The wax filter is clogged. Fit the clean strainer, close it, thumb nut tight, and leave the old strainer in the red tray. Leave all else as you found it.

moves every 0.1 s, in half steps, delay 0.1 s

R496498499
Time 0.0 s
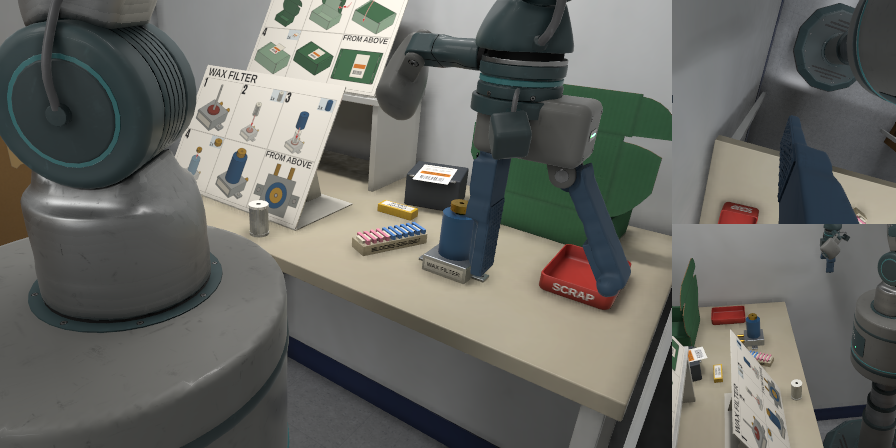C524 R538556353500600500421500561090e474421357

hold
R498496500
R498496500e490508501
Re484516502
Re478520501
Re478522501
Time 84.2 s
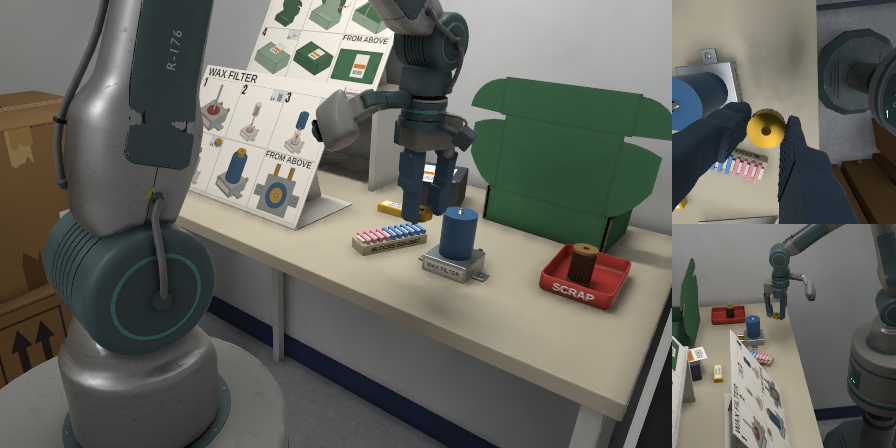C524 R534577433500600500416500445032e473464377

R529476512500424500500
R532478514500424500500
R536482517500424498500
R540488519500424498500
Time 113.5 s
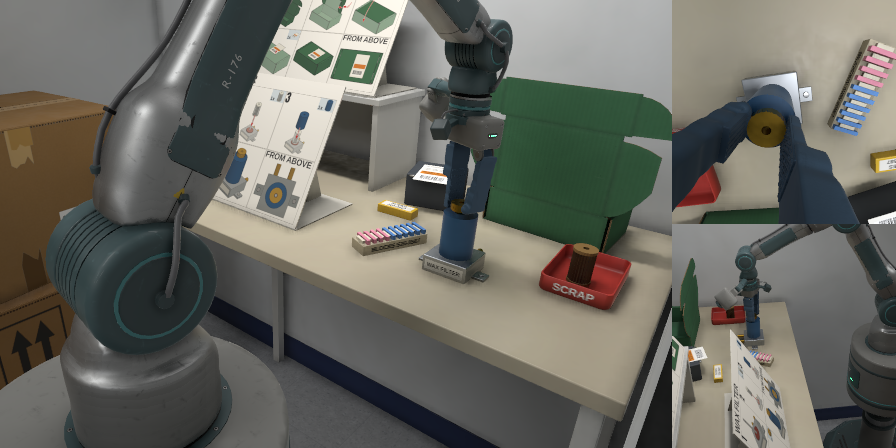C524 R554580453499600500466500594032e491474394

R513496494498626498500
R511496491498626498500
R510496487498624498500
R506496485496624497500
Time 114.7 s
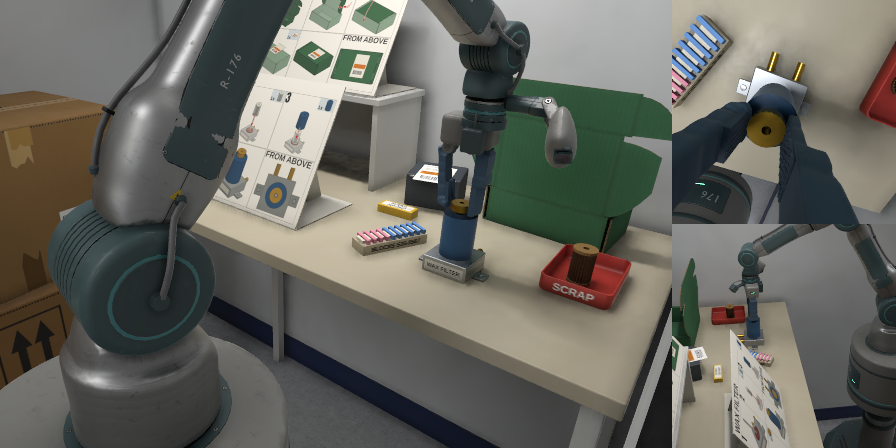C524 R559580447500600500579500439032e492474392

hold
R498496498500500500510
R503498496500492500500
R506498503500452500500
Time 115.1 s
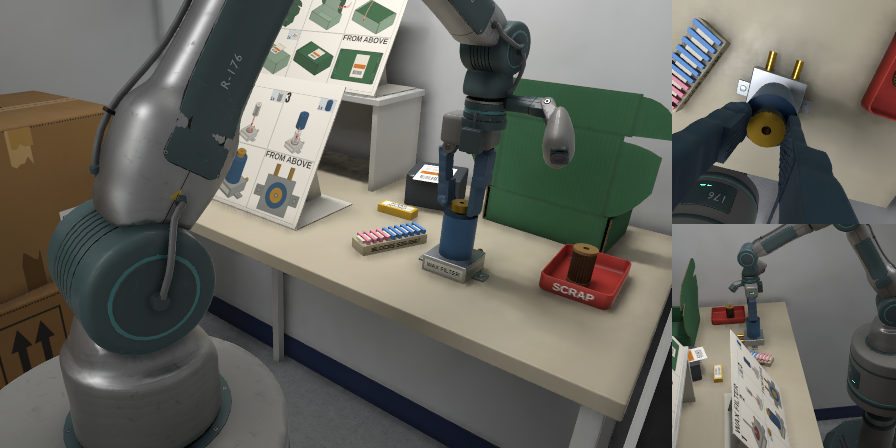C524 R559580446500600500579500439041e493474392

R506498513500408500500
R504498519500382500500
R499498520500378500500
R495498520502378500500
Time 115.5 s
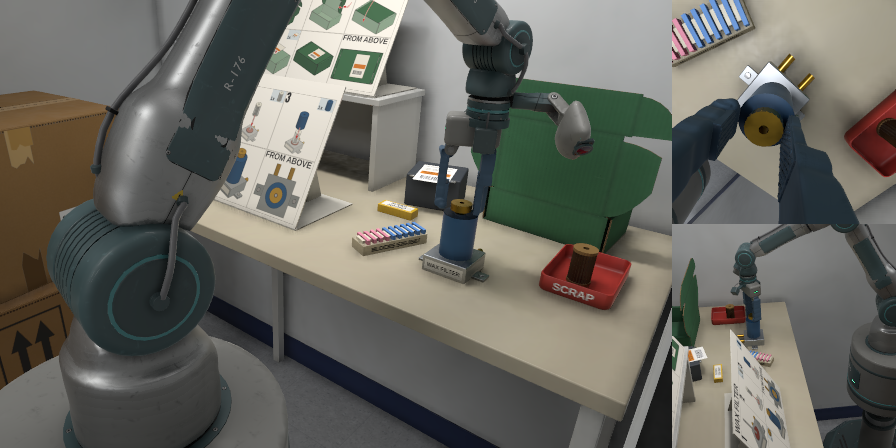C524 R560580449500600499600500500042e494475394

R490498517502380500500
R486496514502380500500
R484496512502380500500
R483496510502378500500
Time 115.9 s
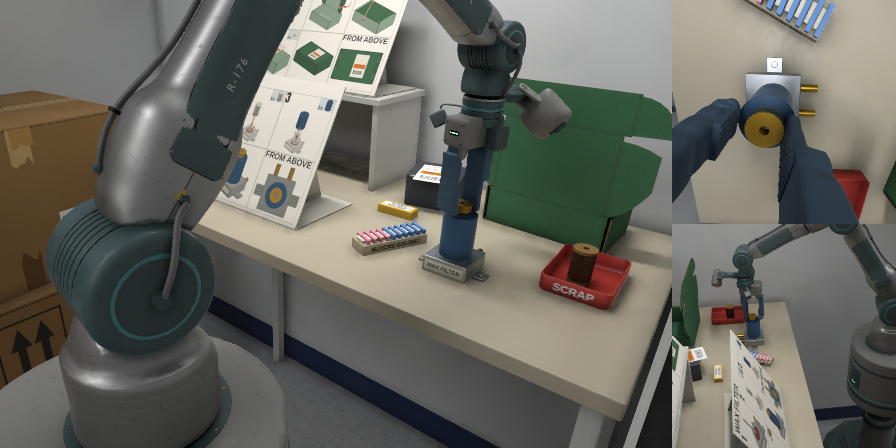C524 R559580453500600500565500576042e493476395

R479498505500378500500
R478498501500380502500
R478498497500380502500
R481498493502380502500
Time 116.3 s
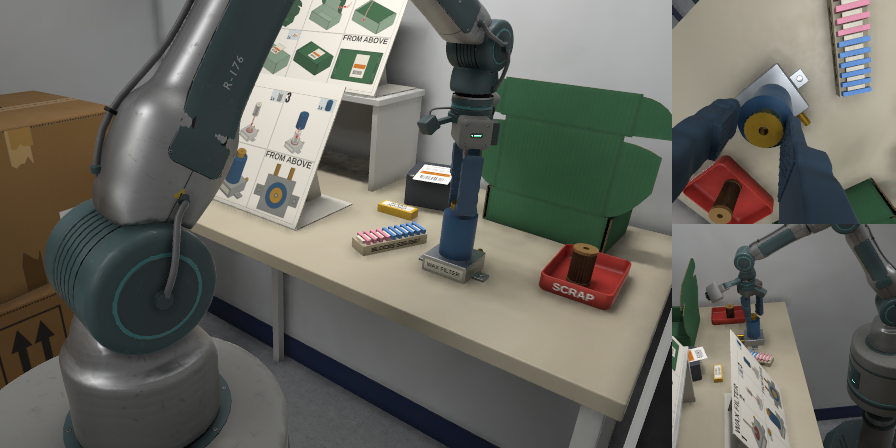C524 R555580454501600500494501600042e492475395

R481498489502380502500
R484496486500380502500
R486496482500378502500
R490498481500378502500
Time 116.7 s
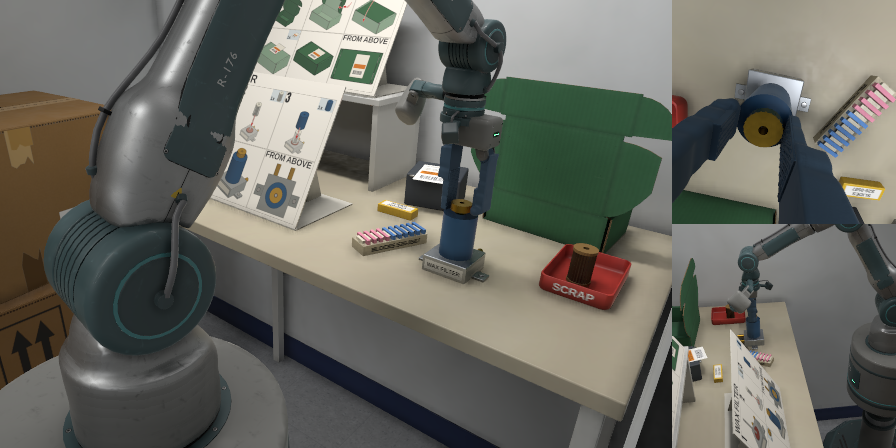C524 R552580452500600500420500560042e489473393

R495498479500380502500
R499498478500380500500
R503498480500388500460
R504498488500428500460
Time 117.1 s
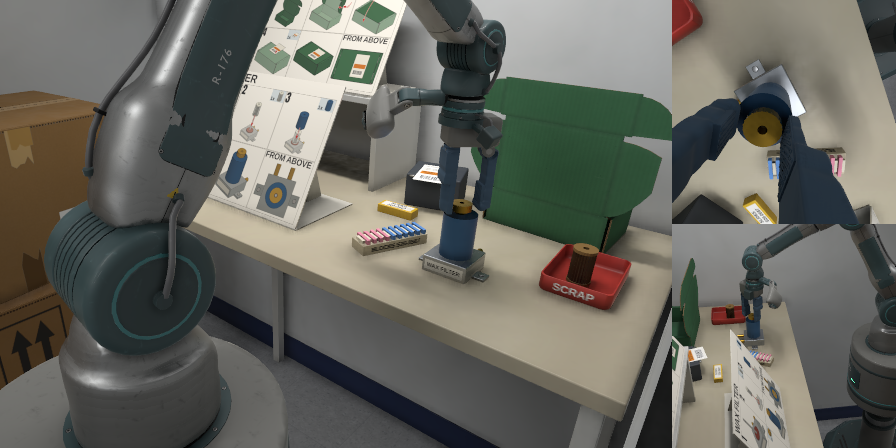C524 R551580448500600500402500478042e488472391

R504498499500472502460
R500498500498496502465
hold
hold
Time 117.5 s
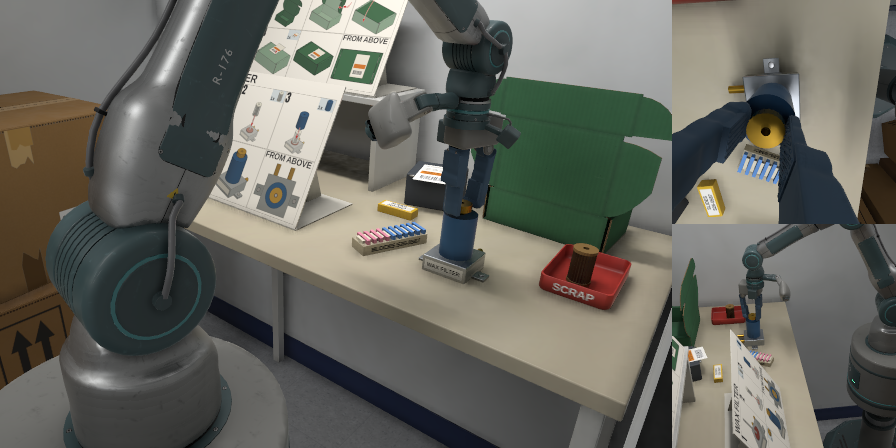C524 R552580447500600500415500448032e489472391

hold
hold
R493498505500542500500
R492498511500586500500
R494498515500606500500
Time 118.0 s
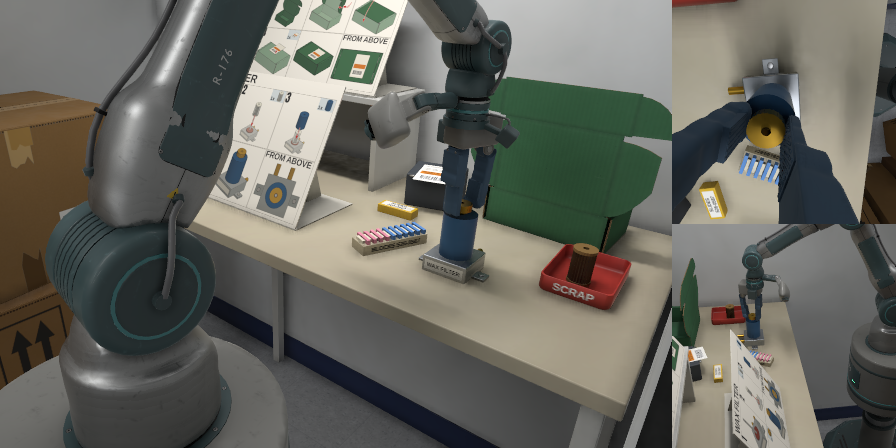C524 R552580448500600500406500465032e489472391

R496498516500606500500
R500498514502606498500
R502498514502608498500
R506498513502608498500
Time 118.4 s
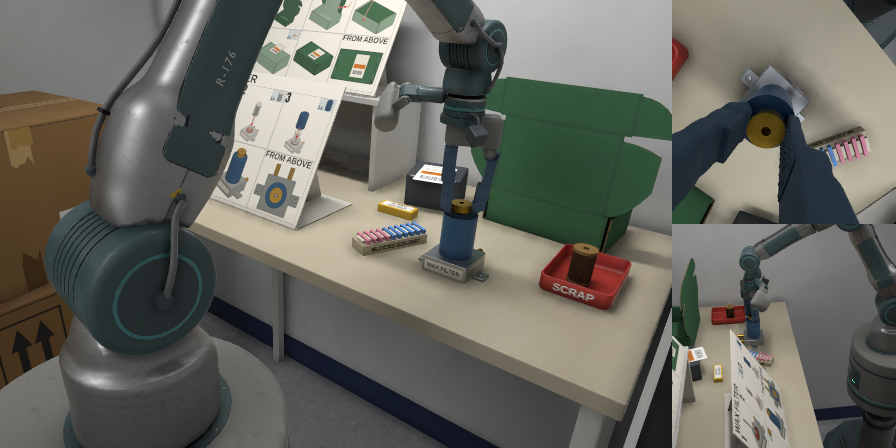C524 R552580451499600499408500540032e490473393

R509498511500608498500
R509498507501606496500
R511498506501606496500
R512498502499606496500
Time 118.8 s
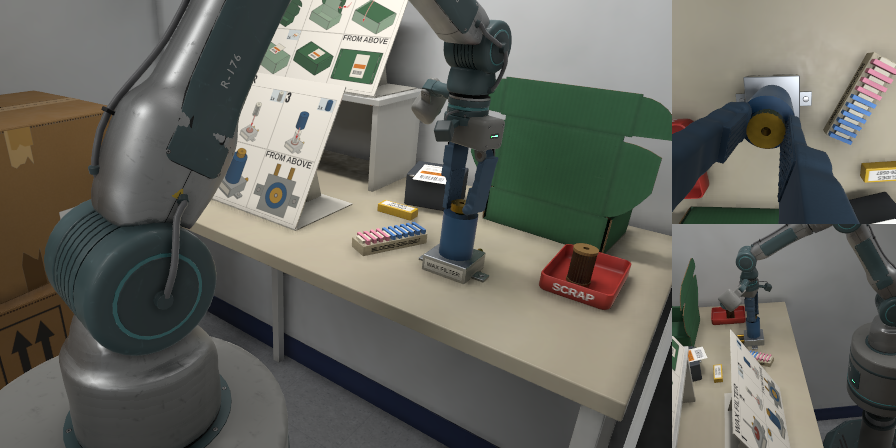C524 R554580453499600500462500593032e491474394

R512498500498604498500
R510498497498584498500
R506498497498562498500
R504498497498546498500
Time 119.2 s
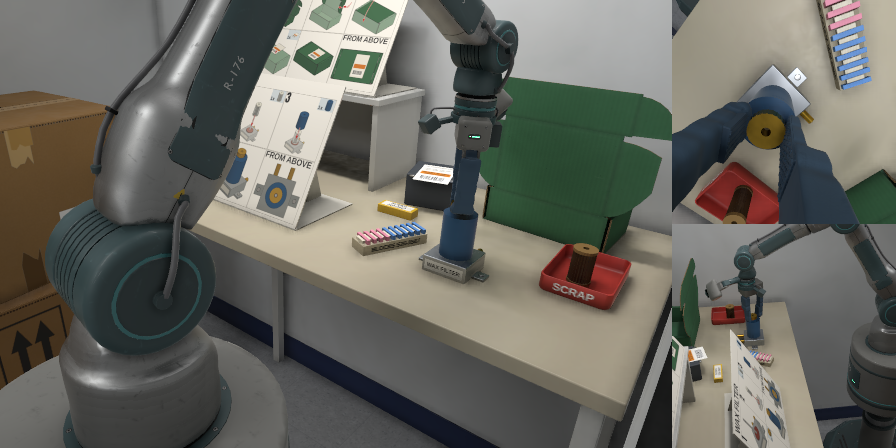C524 R556580453499600501522500597032e493475395

R504498497498540498500
R503498496498538500500
R503498496498538500500
R503498494498538500500
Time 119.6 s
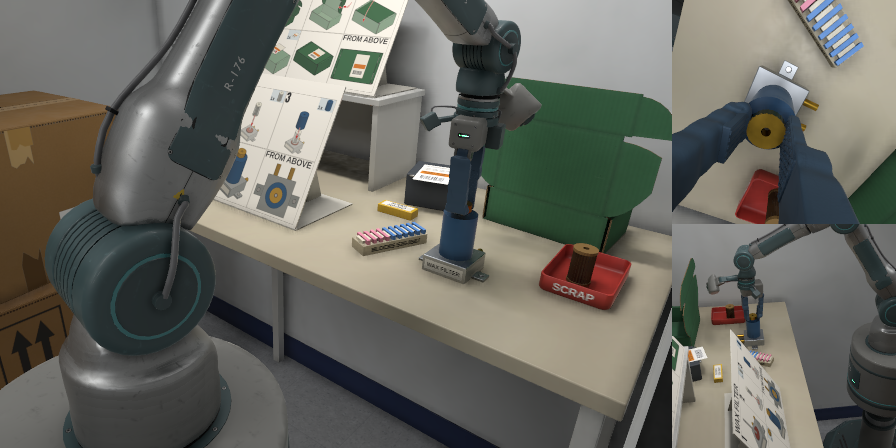C524 R558580453500600501554499584032e493475395

R503498494498538500500
R503498494498540500500
R503498494498538500500
R501498494498530500500
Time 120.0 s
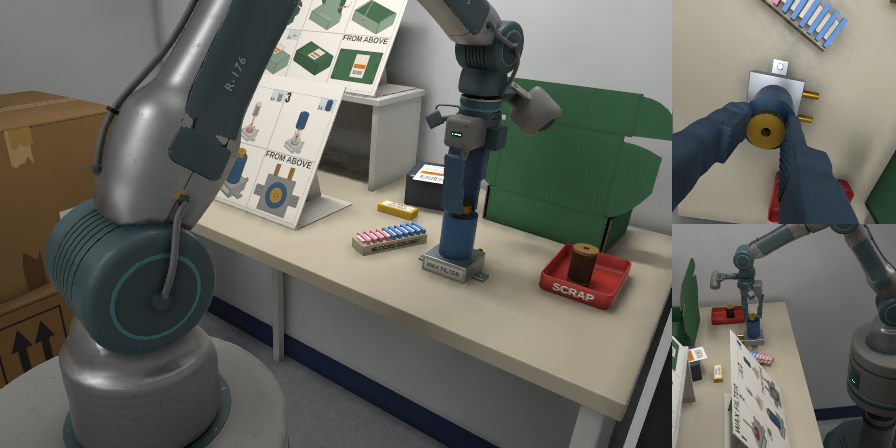C524 R559580452500600500575500566032e493475395

R498498500500494500500
hold
hold
hold
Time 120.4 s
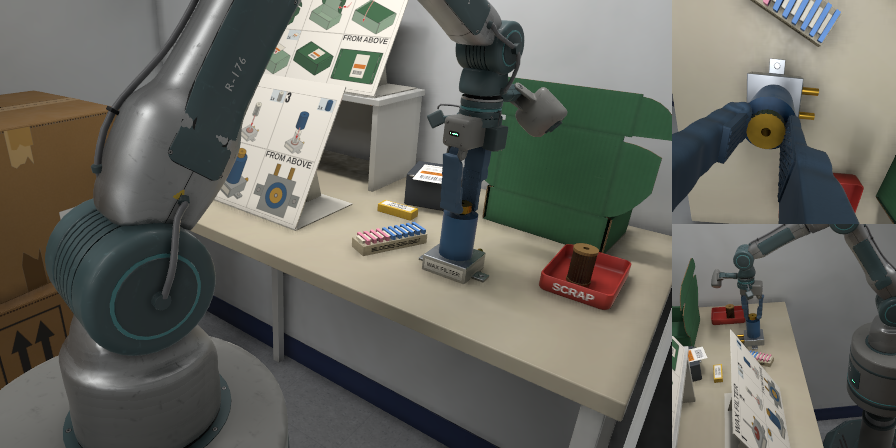C524 R559580452500600500576500565032e493475395

hold
R501498496500512500500
R501498494500528500500
R503498492500540500500
R501498492500540500500
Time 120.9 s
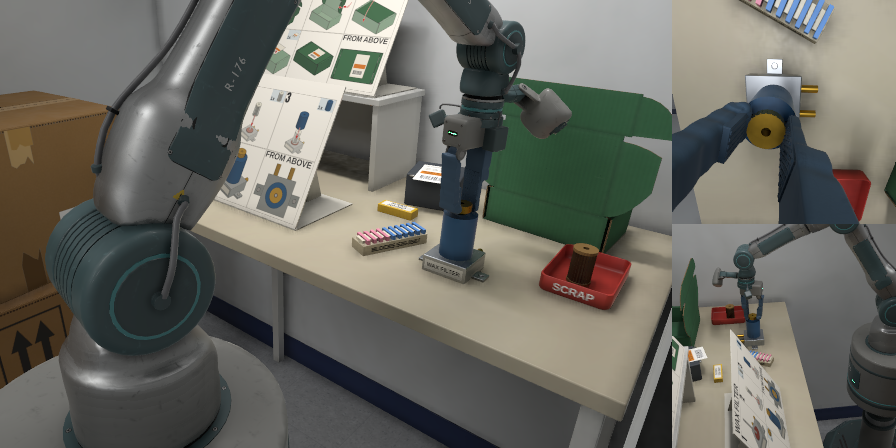C524 R559580452500600501585500553032e494475394

R501498494498526500500
R499498496498512500500
hold
hold
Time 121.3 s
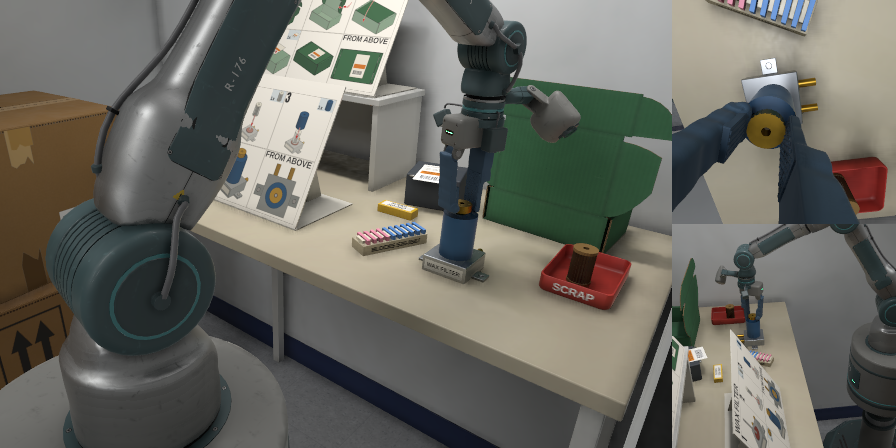C524 R559580451500600500590500544032e494475394

R498498498500504500528
hold
hold
hold
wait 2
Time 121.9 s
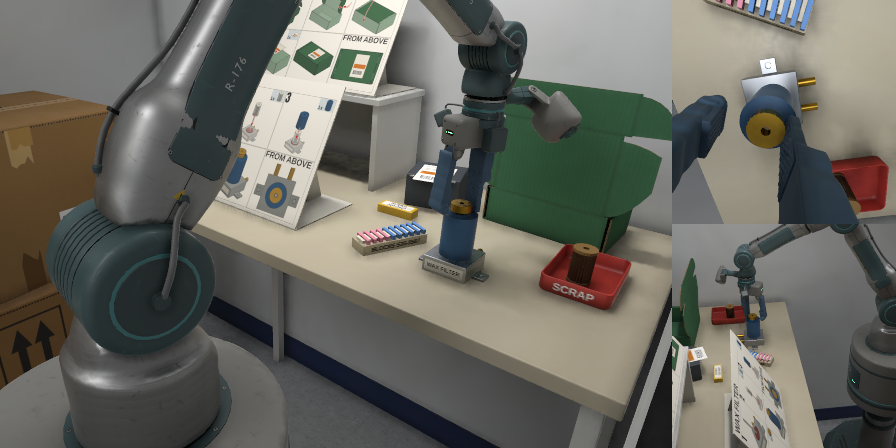C524 R559580451500600500590500543060e494475394

hold
hold
R498490498
R502476500
R500456498502500498530
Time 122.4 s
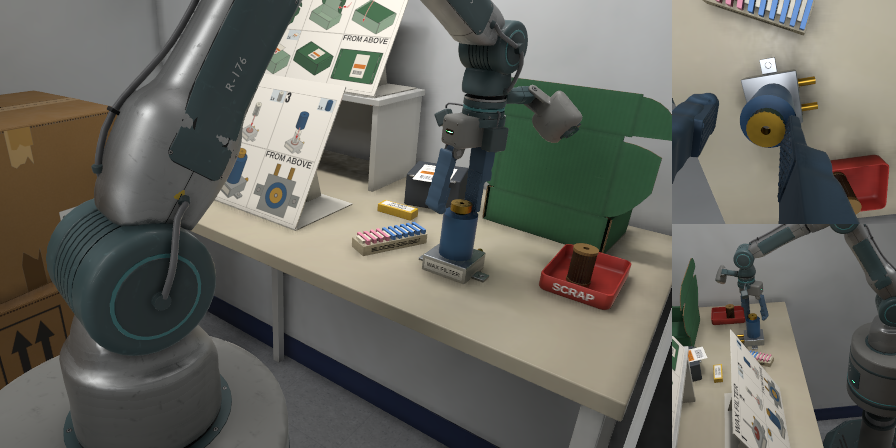C524 R560578451500600500590500543060e493475394

R495440495505500495500
R485432490510500487500
R478430485517500480500
R472436480521500477500
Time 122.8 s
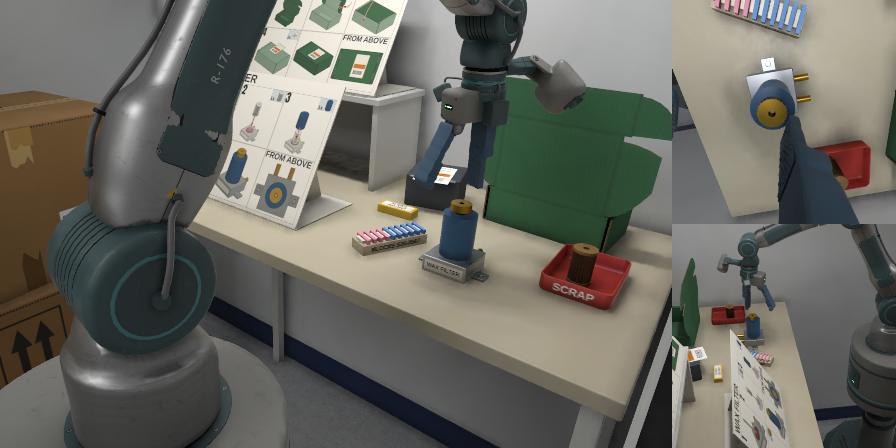C524 R558568450506600505590492543090e488471389

R475442478521500479500
R480452483517500482500
R485464488512500485500
R489478492
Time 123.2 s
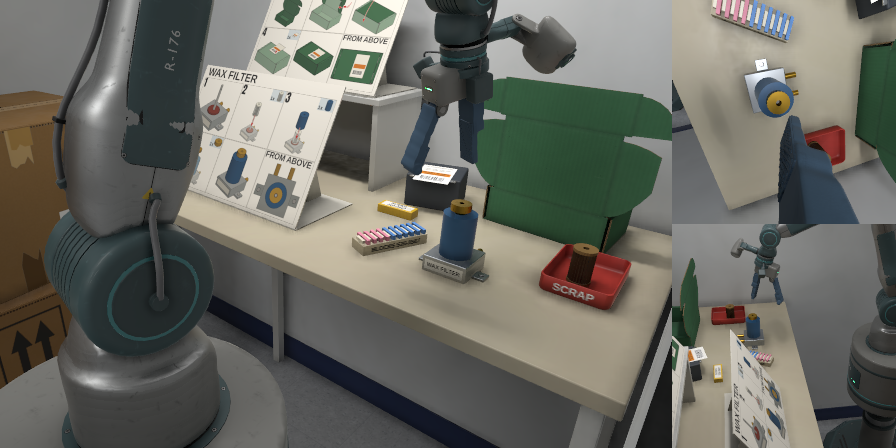C524 R554556446522596520587472540090e471463375

R493490495503500496500
R498496500
hold
hold
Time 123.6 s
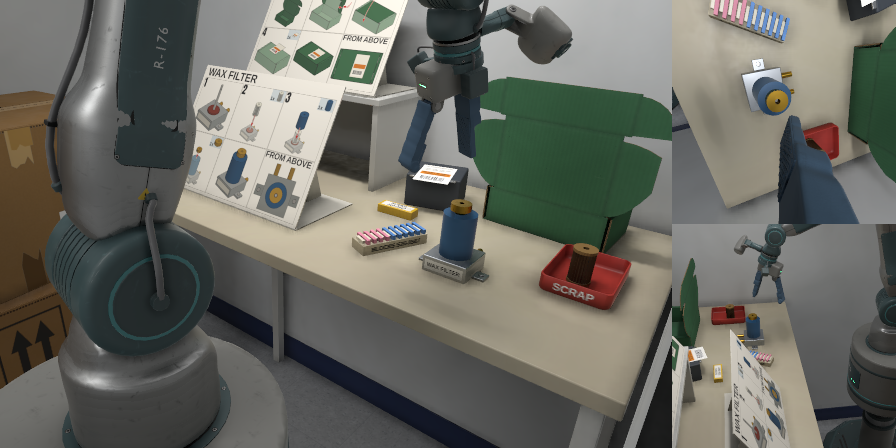C524 R553555446524595521587470540090e470462373

hold
hold
hold
hold
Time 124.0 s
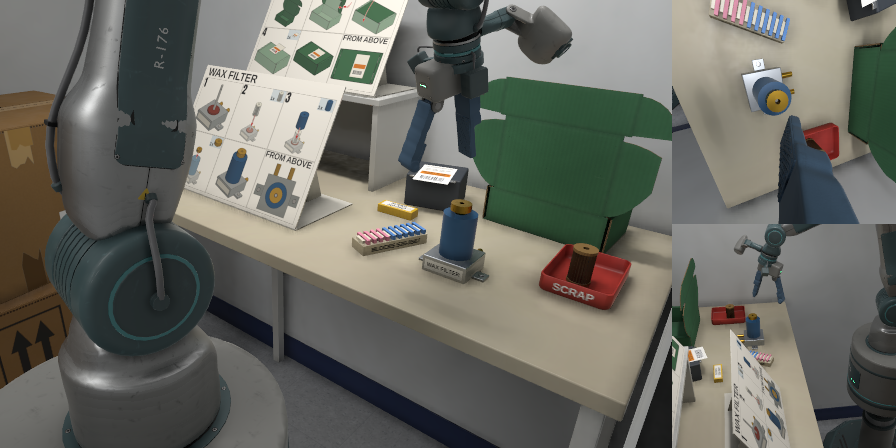C524 R553555446523595521587470540090e470462373

hold
hold
hold
hold
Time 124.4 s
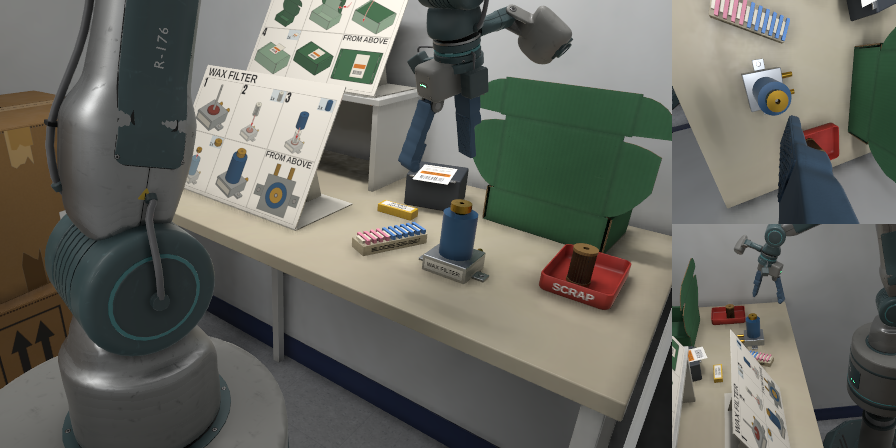C524 R553555446523595521587470540090e470462373

done
